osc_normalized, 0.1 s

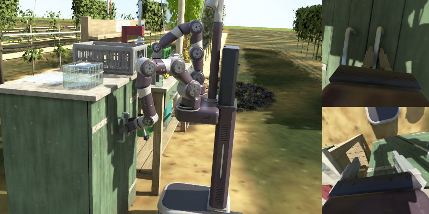R 318 -129 398, 0 0 -100, 0 100 0, 94. L 413 250 176, 79 -36 -50, 42 91 1, 16. Camera -126 1948 792, 18 -95 -26, -98 -20 4

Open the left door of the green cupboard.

[0.000, 0.001, 0.000, 0.000, 0.000, 0.000, -1.00, -0.052, 0.011, -0.003, 0.001, 0.000, -0.006, 1.00]
